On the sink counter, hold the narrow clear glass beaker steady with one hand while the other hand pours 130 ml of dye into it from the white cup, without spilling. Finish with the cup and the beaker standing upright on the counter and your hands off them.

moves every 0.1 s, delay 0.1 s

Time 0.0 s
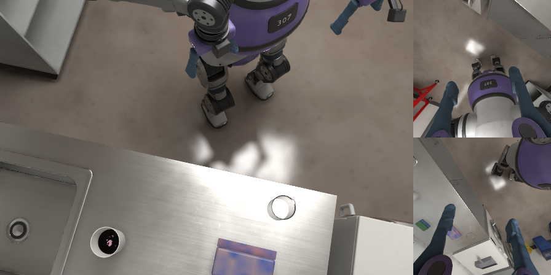C575 R500687347500600500585500553100e431654380 L583682371500600500415500447100e629642435

hold
R500502500 L500502500
R500506500e500506500 L500506500e500506500
R500512500e500512500 L500512500e500513500
R500517500e500517500 L500517500e500518500
R500521500e500520500 L500521500e500520500
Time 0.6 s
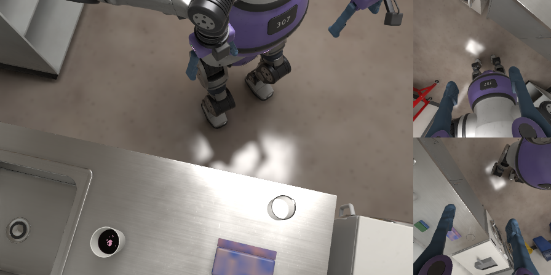C575 R500692347500600500585500553100e430658380 L583687371500600500415500447100e629647435

R500525500e499523499 L500525500e501522500
R500525500e499523499 L500525500e501522500
R500522500e500521500 L500521500e500521500
R500520500e500520500 L500519500e500520500
R500519500e500520500 L500520500e500520500
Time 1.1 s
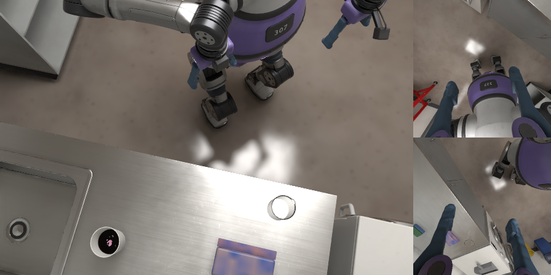C575 R500705347500600500585500553100e430671380 L583700371500600500415500447100e630659435

R500520500e500520500 L500521500e500520500
R500521500e500520500 L500521500e500520500
R500519500e500520500 L500518500e500520500
R500520500e500521500 L500520500e500520500
R500520500e500520500 L500521500e500520500
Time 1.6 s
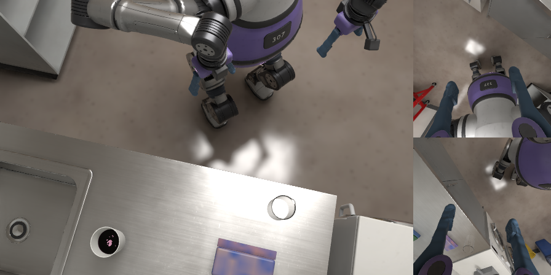C575 R500717347500600500585500553100e430682380 L583712371500600500415500447100e630670435

R500519500e500520500 L500519500e500520500
R500519500e500520500 L500518500e500520500
R500520500e500520500 L500520500e500520500
R500520500e500519500 L500520500e500520500
R500518500e500519501 L500518500e500519500
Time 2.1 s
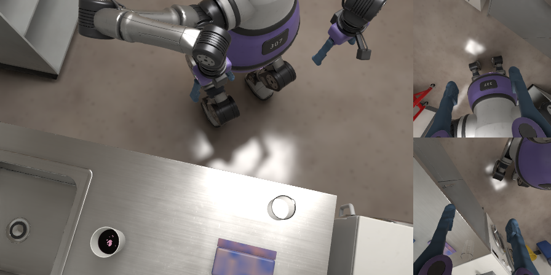C575 R500729347500600500585500553100e430693380 L583724371500600500415500447100e630682435

R500514500e501517501 L500514500e498518501
R500509500e502512501 L500509500e498513501
hold
hold
hold
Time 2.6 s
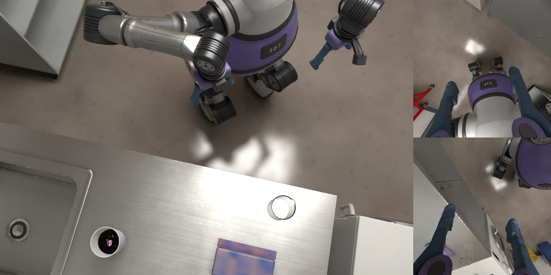C575 R500732347500600500585500553100e431698380 L583727371500600500415500447100e629687435

hold
hold
R501501495500502499500
R502502489500505498500
R504504481500511495500
R506504474499517492500
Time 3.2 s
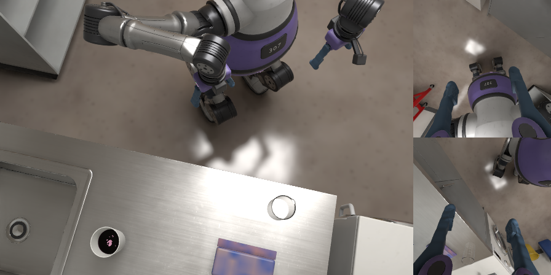C575 R501733344502600500588498548100e431699379 L583727371500600500415500447100e629687435

R507505469499523490500
R507505467500526488500
R507505467501528487500
R507505467502528487500e499503498
R508505466503528486500e500502497
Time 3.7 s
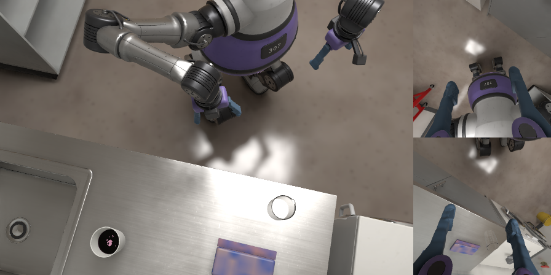C575 R505735326523597495597477502100e431701376 L583727371500600500415500447100e629687435

R508505466504527486500
R508505466505527485500
R508504467506527484500
R507504467508526484500
R508505467510525484500
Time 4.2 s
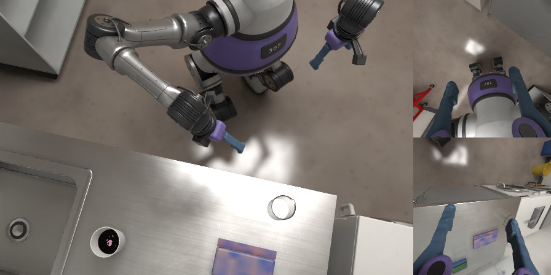C575 R509738307545589487575455451100e431704371 L583727371500600500415500447100e629687435

R509506467511524484500
R510506469511523484500
R514508472512523483500
R518510475514522482500e505505489
R521513479515521482500
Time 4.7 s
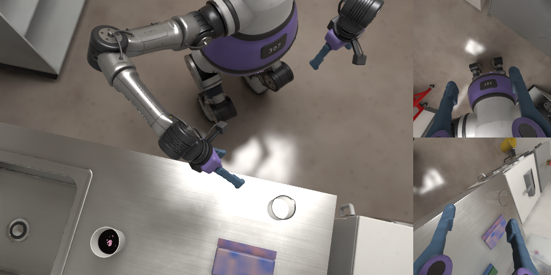C575 R515742290564575481529455416100e434706364 L583727371500600500415500447100e629687435

R524515481515520482500
R526515483516519481500
R525515483517517481500
R523514484517515483500
R520512486515513485500
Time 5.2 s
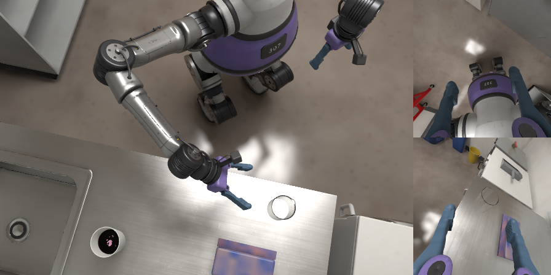C575 R528750279579557477484483403100e437712355 L583727371500600500415500447100e629687435

R514508491510509488500
R508504495506505493500
R504502498503503497500
hold
hold
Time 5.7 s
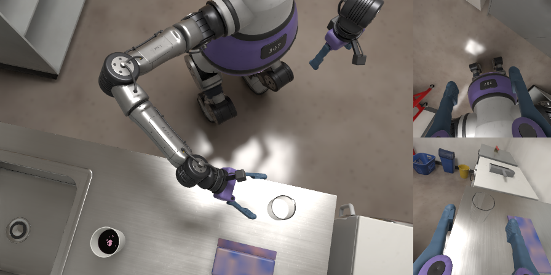C575 R533753275583549474470501405100e439715352 L583727371500600500415500447100e629687435

hold
R503503499499499500500
R506508498
R510517495
R515523494
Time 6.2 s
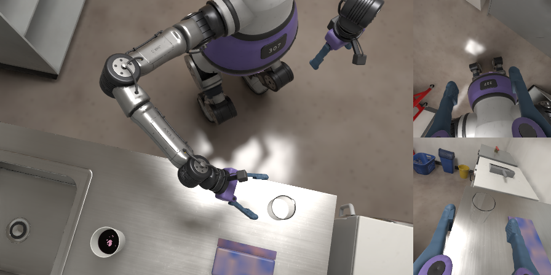C575 R536757274584548474470500404100e440716349 L583727371500600500415500447100e629687435

R520528493
R523529492
R525526492
R525522492
R521516493
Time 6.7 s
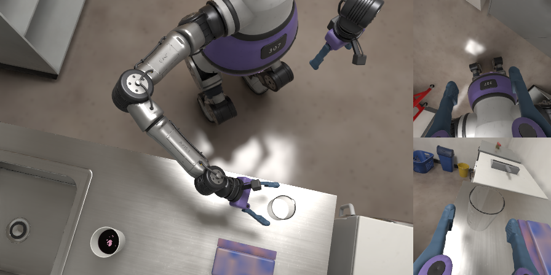C575 R548771270584549474471500404100e450722340 L583727371500600500415500447100e629687435

R517510495
R511505497
R505503498
R502501499
hold
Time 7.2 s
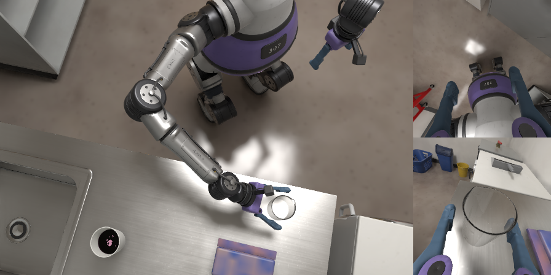C575 R554775268584548474470500404100e455724337 L583727371500600500415500447100e629687435

hold
R499500500500500500460
R499500500500500500460
R500500500500500500460
hold
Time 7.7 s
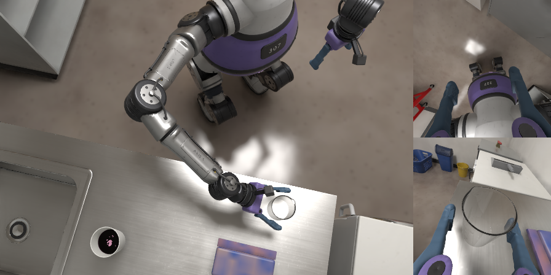C575 R554775268584548474470500404086e455724337 L583727371500600500415500447100e629687435

R500500500500500500470
hold
hold
R500498500
R501495501
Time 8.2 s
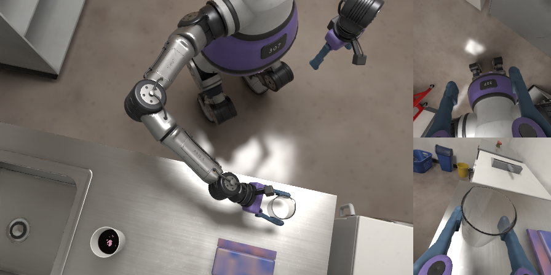C575 R554775267584548474470500404069e455723337 L583727371500600500415500447100e629687435

R504490504
R508487507
R512488511
R515490513
R513494512
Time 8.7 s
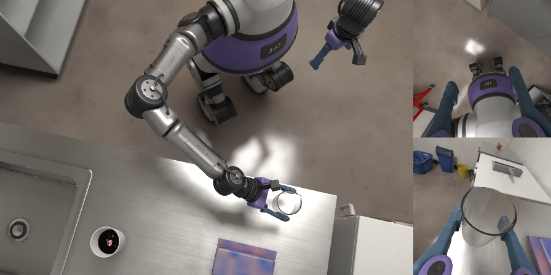C575 R559769272584548474470500404069e457718338 L583727371500600500415500447100e629687435

R509497508
R504500504
R501500501
hold
hold
R500502500
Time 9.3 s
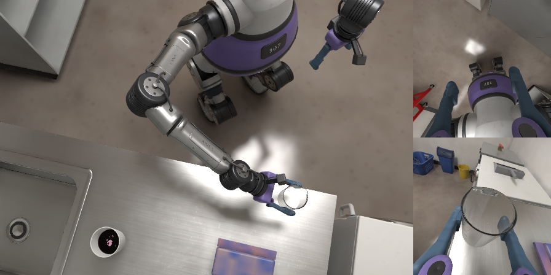C575 R562769274584548474470500404069e458717338 L583727371500600500415500447100e629687435

R500504500
R499507500
R499510500500500499500
R500511500
R500510500
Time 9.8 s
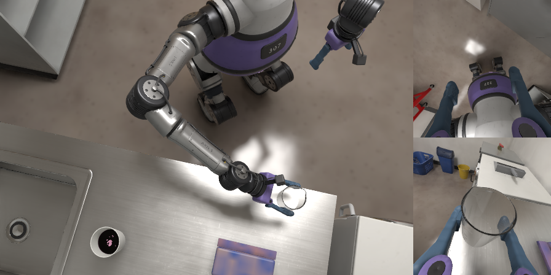C575 R562773274584548474470500404069e457720337 L583727371500600500415500447100e629687435

R500507500
R500505500
hold
R500502500500500500531
hold
hold
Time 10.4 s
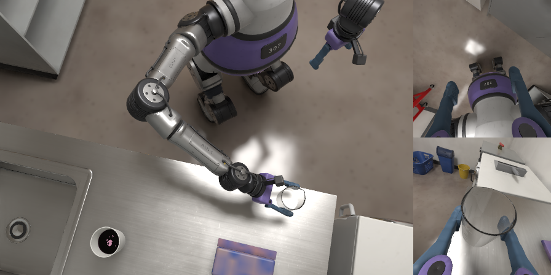C575 R562775274584548474470500404071e457722337 L583727371500600500415500447100e629687435

R500501500500500500500
hold
hold
R499499500
R497498501 L500501497498501500500
R494496502 L499503492496502500500
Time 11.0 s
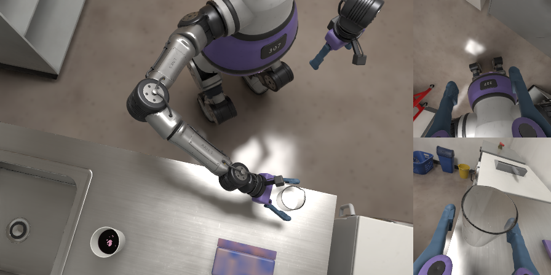C575 R561775274584548474470500404100e456722337 L583727370500600499415499447100e629687435

R487492504 L498505486493504499500
R479489506 L497507479490506499500
R472484508 L496509474487508499500
R467481509 L497510471485508499500
R462481508500501500500e472491524 L497510470484508499500
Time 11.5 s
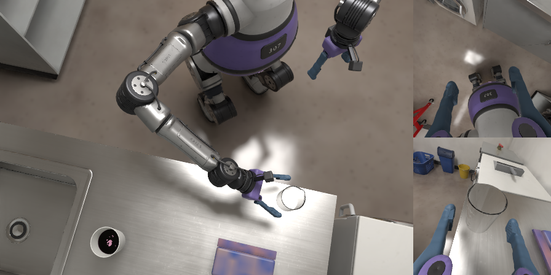C575 R550769278584547474470500405100e445718345 L582731360500598481410492457100e630689433

R458483505500503499500 L496509470484509499500
R456485500499505499500 L496509470484509499500e504503498
R454487496499507499500 L496510469483509499500
R452488493499508498500 L495510469483509499500
R451489492498508497500 L494509470484508499500
